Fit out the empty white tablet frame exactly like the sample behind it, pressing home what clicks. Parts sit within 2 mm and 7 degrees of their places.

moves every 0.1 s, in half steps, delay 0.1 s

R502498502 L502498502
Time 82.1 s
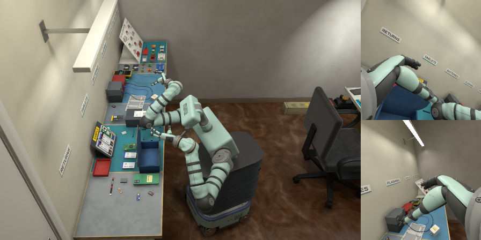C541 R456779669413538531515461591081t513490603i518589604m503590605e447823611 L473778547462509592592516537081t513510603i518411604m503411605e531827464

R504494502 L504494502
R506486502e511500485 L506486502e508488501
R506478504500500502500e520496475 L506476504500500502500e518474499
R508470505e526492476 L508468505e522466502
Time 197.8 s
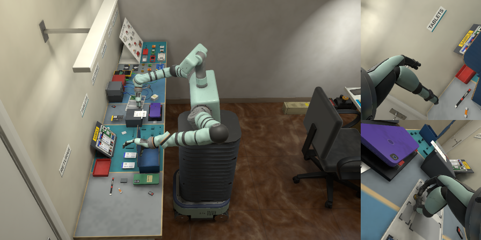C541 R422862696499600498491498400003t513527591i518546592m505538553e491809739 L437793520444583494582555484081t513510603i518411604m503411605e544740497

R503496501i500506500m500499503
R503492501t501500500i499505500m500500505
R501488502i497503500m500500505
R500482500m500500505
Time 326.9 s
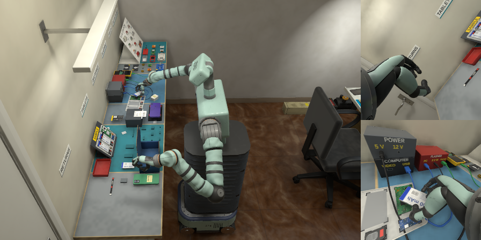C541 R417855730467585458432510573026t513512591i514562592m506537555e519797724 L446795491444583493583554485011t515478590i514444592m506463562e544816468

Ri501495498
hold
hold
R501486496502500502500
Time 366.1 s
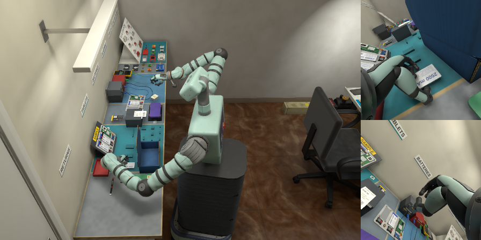C541 R455795674446583515416445499000t515530590i515549592m506537563e565741678 L420860550539592501503500400034t513493593i512429593m506463562e457820479

hold
Lt500496499i500504499
Lt501495500i501505500
Li501505500
Lt500499500i500501500
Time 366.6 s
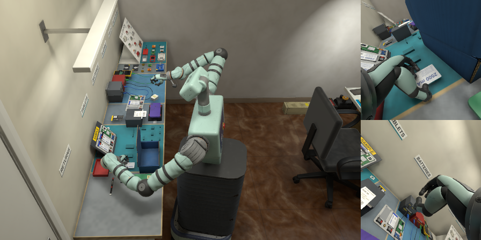C541 R455795674446583515416445499000t515530590i515549592m506537563e565741678 L420860550539592501503500400024t513486591i514435592m506463562e457820479

Lt500497499i500504499m500500498
L503496497m500500497
L503490497t500496499
L502484499t500495499i501505499m500500497
L502480499t500496499i500504499
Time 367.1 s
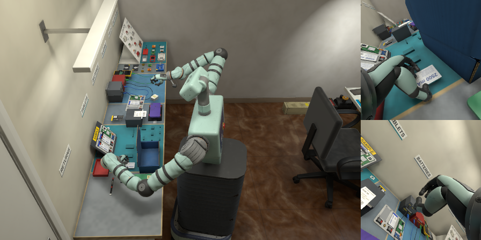C541 R455795674446583515416445499000t515530590i515549592m506537563e565741678 L420859550539592501503500400024t513486591i513435592m506463560e457819479

L501478497t500497499i500503499m500500497
L501476497
L502476499m500500499
L502476499
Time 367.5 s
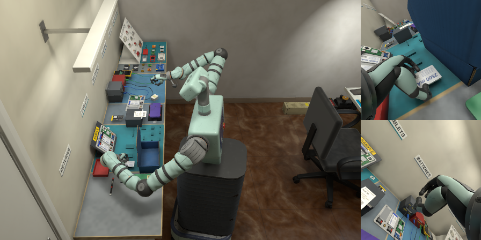C541 R455795674446583515416445499000t515530590i515549592m506537563e565741678 L420855550539592501503500400024t513486591i513435592m506463557e456818478

L501482497
L501490497
hold
hold
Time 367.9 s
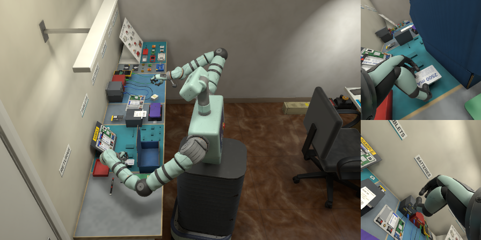C541 R455795674446583515416445499000t515530590i515549592m506537563e565741678 L420852550539592501503500400024t513486591i513435592m506463556e455816477

L492468501e490490508
L480436503
L479414507
L482404510500498500500
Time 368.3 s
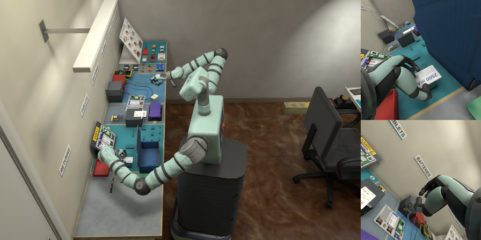C541 R455795674446583515416445499000t515530590i515549592m506537563e565741678 L417843550539592501503500400024t513486591i513435592m506463556e451810479

L487398513
L494396515
L499396515
L503396516
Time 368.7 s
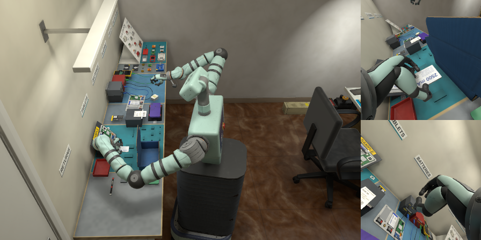C541 R455795674446583515416445499000t515530590i515549592m506537563e565741678 L414821554539592501504499400024t513486591i513435592m506463556e445797480

L507398514i501504499
L509402514500502500500t500496499m500500499
L510414509i501505498
L509430508t500495499m500500498
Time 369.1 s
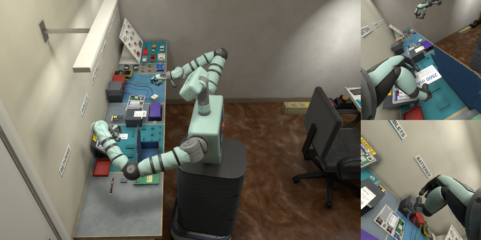C541 R455795674446583515416445499000t515530590i515549592m506537563e565741678 L415799557538592500503499400024t513486591i514435592m506463556e442784483

L505460502i500506498
L502484499502500499500t500496499i500505499m500499498
Lt500497499i500503499m500499500
Lm500500501
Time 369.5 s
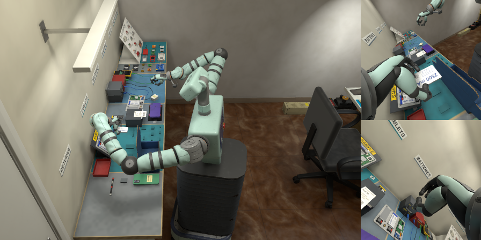C541 R455795674446583515416445499000t515530590i515549592m506537563e565741678 L416792558539592501503500400025t513486591i513435592m506463554e441781484

Lm500501502
Lm500501502
B500499500
B501494500
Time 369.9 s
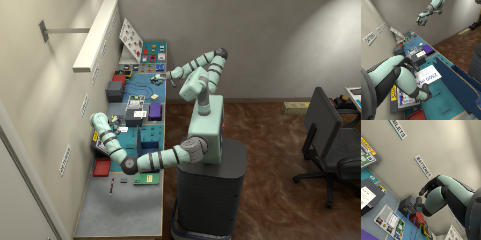C541 R455795674446583515416445499000t515530590i515549592m506537563e565741678 L416792558539592501503500400024t513486590i513435591m506463556e441781484

B502487500
B503481500
B503474500
B504468500
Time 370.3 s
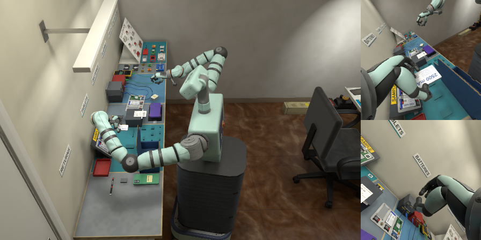C541 R455794681446583516416446499000t515530590i515549592m506537563e565741686 L416793566539592501503500400024t513486590i513435591m506463556e441781492

B505462500
B506457499
L503498501 B507452499
B507447500
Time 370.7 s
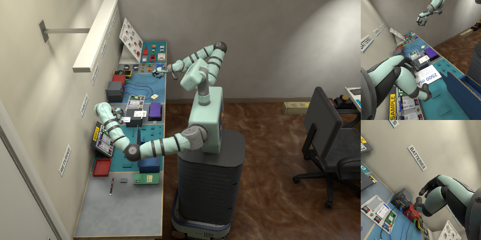C541 R456794701446583516416445499000t515530590i515549592m506537563e566741705 L417792585539592501503500400024t513486590i513435591m506463556e442781511

B508443500
B508440499
B509437499
B509434500
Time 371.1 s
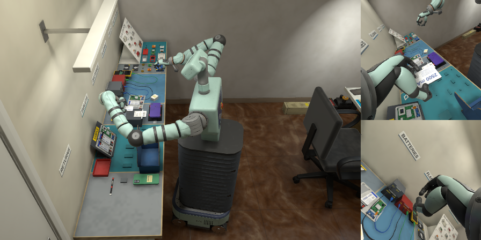C541 R457795724446583516416445499000t515530590i515549592m506537563e567741725 L418793609539592501503500400024t513486590i513435591m506463556e443781531

B509431500
B509430499
B510430499
B510430500
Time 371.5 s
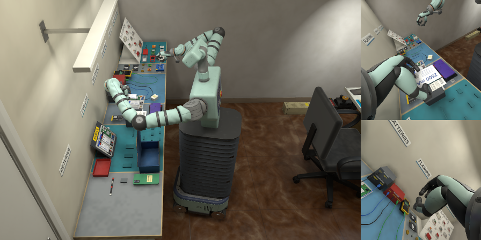C541 R460795760446583516416445499000t515530590i515549592m506537563e569741763 L420792644539592501503500400024t513486590i513435591m506463556e445781569

B510430500
B509431499
B509433499
B509436500
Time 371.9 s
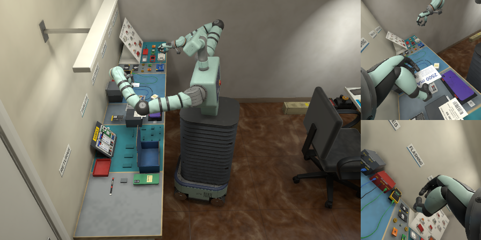C541 R461795791446583516416445499000t515530590i515549592m506537563e571741794 L422793676539592501503500400024t513486590i513435591m506463556e446781600

B508439500
B508442499
B507446499
B507451500
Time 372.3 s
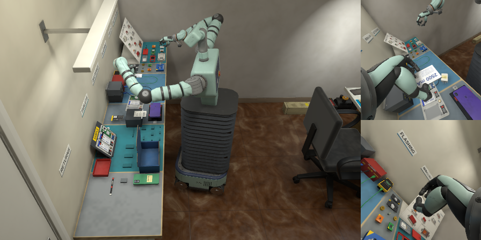C541 R463795817446583516416445499000t515530590i515549592m506537563e573741820 L423792702539592501502500400024t513486590i513435591m506463556e448781627

B506456500
B505461500
B504467500
B504473500
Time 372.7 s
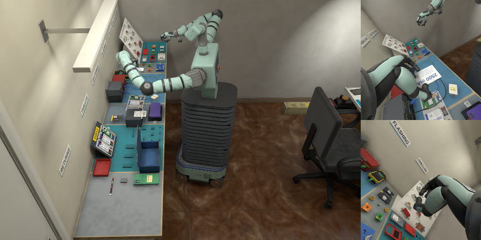C541 R464795835446583516416445499000t515530590i515549592m506537563e574741838 L424792720539592501503500400024t513486590i513435591m506463556e449781644

B503479500
B502486500
B501492500
hold
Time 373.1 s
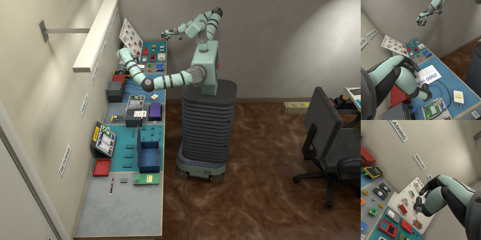C541 R464795842446583516416445499000t515530590i515549592m506537563e574741845 L424793727539592501502500400024t513486590i513435591m506463556e449781651

hold
hold
hold
hold
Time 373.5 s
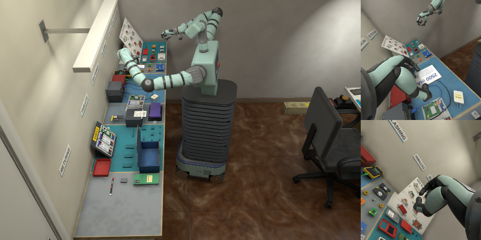C541 R464795842446583516416445499000t515530590i515549592m506537563e574741845 L424792726539592501503500400024t513486590i513435591m506463556e449781652

L497524484
L491554467500502500500
L484570455501502497500
L480578448501502497500
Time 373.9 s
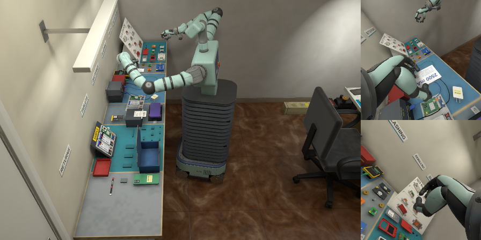C541 R464795842446583516416445499000t515530590i515549592m506537563e574741845 L422803721540592501502500400024t513486590i513435591m506463556e451787648

L481582445501504497500
L481584447499504498500
L481584447499504498500
L481582447501504497500i501505499
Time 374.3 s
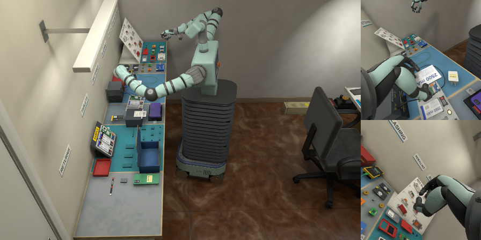C541 R464795842446583516416445499000t515530590i515549592m506537563e574741845 L417822709542591500499501400024t513486590i513435591m506463556e454797644

L480582448501504497500t500496500m500500499
L480582450499504498500i501506499m500499499
L483584451499504498500t500495499m500499498
L484584455499504498500
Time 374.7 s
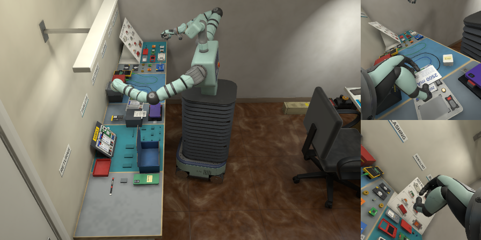C541 R464795842446583516416445499000t515530590i515549592m506537563e574741845 L413842698544590500496502400025t513487591i514436592m506463555e456804645

L487576464m500500498
L491564475498502501500
L497542486
L500522494
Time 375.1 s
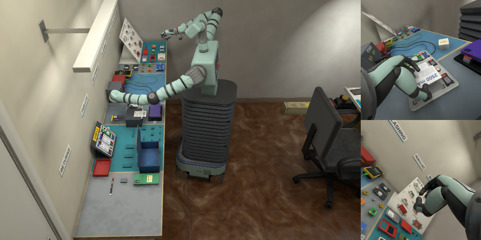C541 R464795842446583516416445499000t515530590i515549592m506537563e574741845 L411856692545589499494502400025t513487591i514436592m506463553e456807651

L501512497t500495499i501505498
L501506497t499497499i500503499m500500501
Lt500497499m500500502
L502498499m500500503
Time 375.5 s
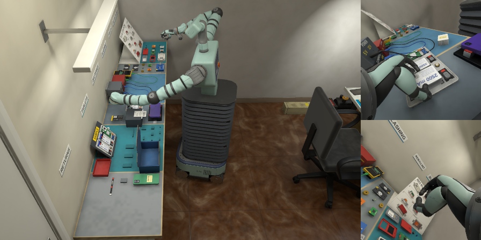C541 R464795842446583516416445499000t515530590i515549592m506537563e574741845 L410859692545589499494501400025t513486591i513435592m506463554e456807653

L502498499
hold
hold
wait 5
L502500495501500497500
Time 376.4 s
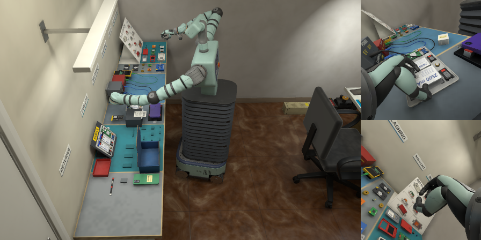C541 R464795842446583516416445499000t515530590i515549592m506537563e574741845 L410859692545589498494501400025t513486591i513435592m506463556e456807653

L502504493501498496500
L501506496
L501506497
L504502499
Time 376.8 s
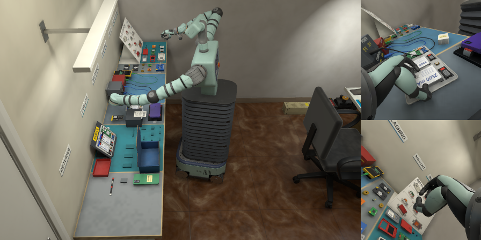C541 R464795842446583516416445499000t515530590i515549592m506537563e574741845 L410860691547588499495502400025t513486591i513435592m506463556e455807655

L504500499
hold
hold
hold
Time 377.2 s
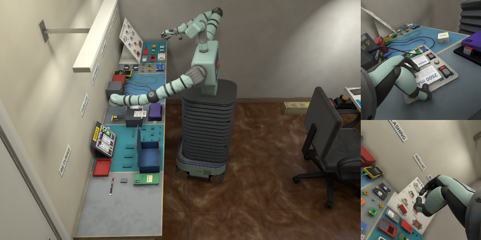C541 R464795842446583516416445499000t515530590i515549592m506537563e574741845 L410861691547589499495502400025t513486591i513435592m506463556e455807656

L501498497
L501498496
hold
hold
hold
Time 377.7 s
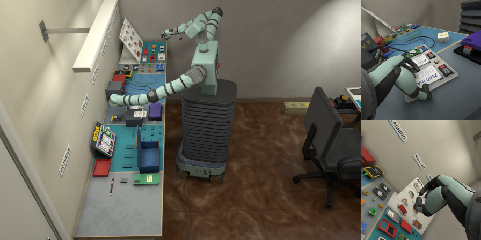C541 R464795842446583516416445499000t515530590i515549592m506537563e574741845 L410861691547589499495501400025t513486591i513435592m506463556e455807656

L504498499
hold
hold
hold
L504498499t500499500i500502500
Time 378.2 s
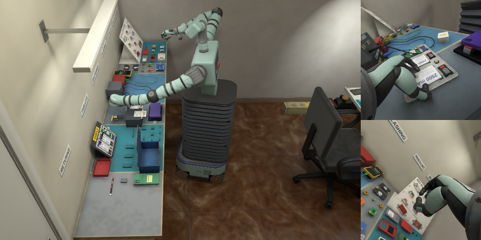C541 R464795842446583516416445499000t515530590i515549592m506537563e574741845 L410861691546589499495501400025t513486591i513435592m506463556e455807656

L504500499t500501500i500501500
Li500499500
Lt499502500i500498500
L504498499t499503500i499497500
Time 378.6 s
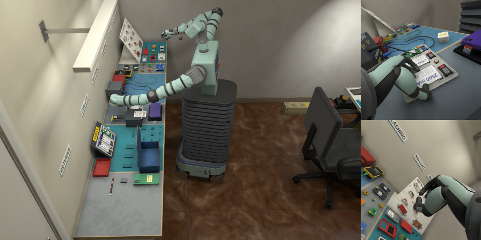C541 R464795842446583516416445499000t515530590i515549592m506537563e574741845 L410862691546589499495501400026t513487591i513435592m506463556e455807656

L504496499i499497500
L503492497i500498500
L501488497m500500501
L497482499m500500502
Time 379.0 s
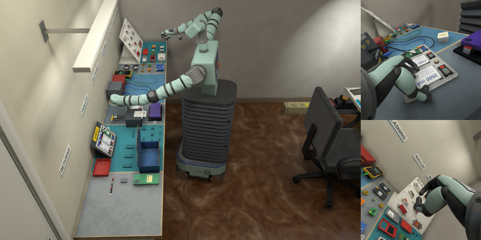C541 R464795842446583516416445499000t515530590i515549592m506537563e574741845 L410861690547589499495501400030t512490591i513432592m506463556e455807656

L494476500m500501504
L489474500m500501504
L487474498m500500503
L489480500m500500502
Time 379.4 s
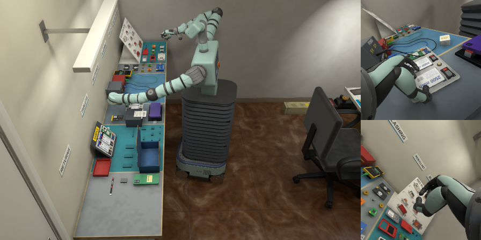C541 R464795842446583516416445499000t515530590i515549592m506537563e574741845 L407856690547588499495502400029t512490591i513432592m506464561e453803659

L496486501
hold
L503494497
L503496497
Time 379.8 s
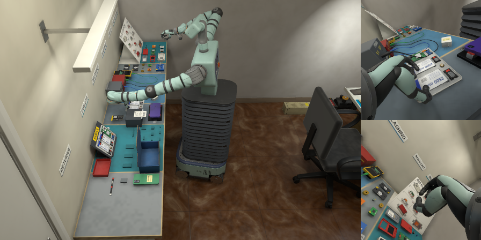C541 R464795842446583516416445499000t515530590i515549592m506537563e574741845 L406855691547588499495501400029t512490591i513432592m506464562e452801661

hold
hold
L501476497499500503500t501498500i500503500
L501456496496498506500t501495500i500505500
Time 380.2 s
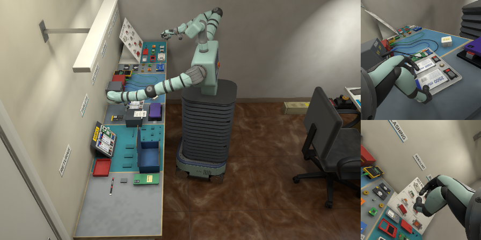C541 R464795842446583516416445499000t515530590i515549592m506537563e574741845 L405853691546589498495501400029t513490591i513432592m506464562e452801659

L500456494494494508500
L499464490494492508500t501495500i501505500
L496470489494486508500i501505500
L492476490497480510500i500505500
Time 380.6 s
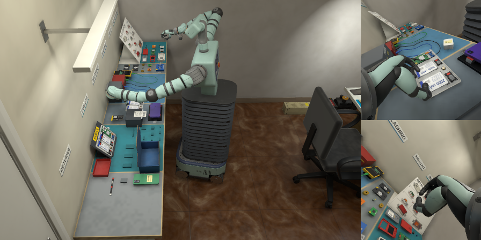C541 R464795842446583516416445499000t515530590i515549592m506537563e574741845 L404845689540592497502496400020t514484591i514439592m506464562e454801648

L489476487497472510500i500505500
L488476483495468510500t500498500i501505500
L489478481496466512500t500496500i501505500
L489480481498464511500t500496500i500505500
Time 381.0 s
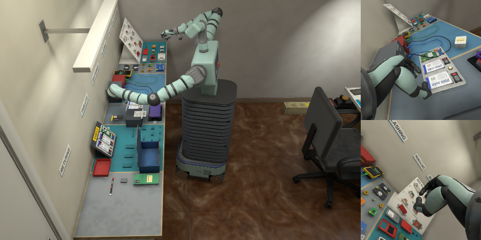C541 R464795842446583516416445499000t515530590i515549592m506537563e574741845 L401841686534594501522493403016t514482591i514444592m506464562e457801640

L489480481500464511500t500496500i500505500
L486482479500466513500t501496500i501505500
L486486479502466512500t501496500i501505500
L486488477501464510500t500496500
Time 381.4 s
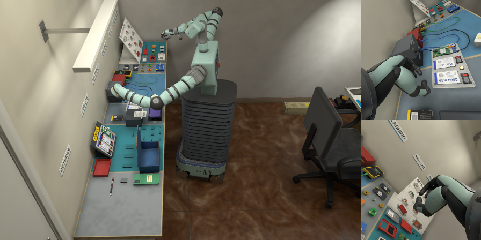C541 R464795842446583516416445499000t515530590i515549592m506537563e574741845 L397837682522597509551496414007t515477591i515451592m506464562e464802628

L488488477501464510500t500496500
L488490477504464511500t500496500i500501500
L488492477504464511500t500496500
L488492477503464509500t500496500
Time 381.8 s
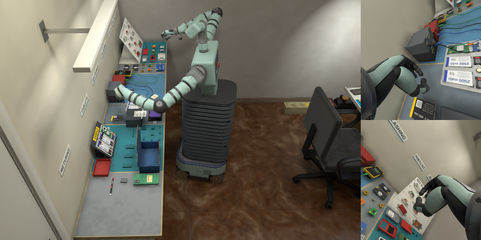C541 R464795842446583516416445499000t515530590i515549592m506537563e574742845 L393836677511598516573503432001t515472591i516453592m506464562e470803621

L488492477505466509500t500500499i500501499
L489494474505466509500t500498498i500503498m500500499
L489496474505464509500t500498500i499500500m500500501
L489496474507464508500t500498500i500501500
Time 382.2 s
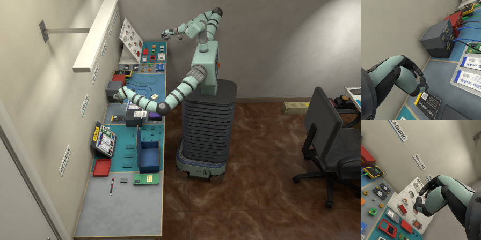C541 R464795842446583516416445499000t515530590i515549592m506537563e574742845 L390835672499598521588510454000t515470590i516454591m506464561e474803616

L489498476507464508500t500497499i500503499m500500499
L489498474507464508500t500499500i500499500m499500500
L488498472506464506500
L489500474508464506500
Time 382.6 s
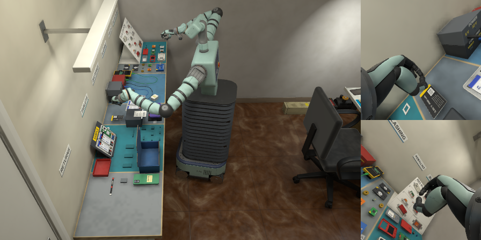C541 R464795842446583516416445499000t515530590i515549592m506537563e574742845 L387835666488596525597517481000t515468590i516454591m505464562e478804614

L489502474508464506500i500499501
L488502472508464506500
L488502472508464504500
L490504472510464503500
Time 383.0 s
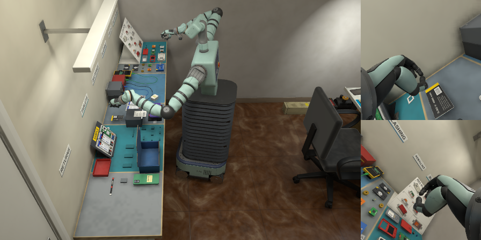C541 R464795842446583516416445499000t515530590i515549592m506537563e574742845 L383836660478594526597521510000t515468590i516453592m505464562e480808614

L490506472510464503500
L488506472510464503500
L490508472509464501500
L491508474508464499500
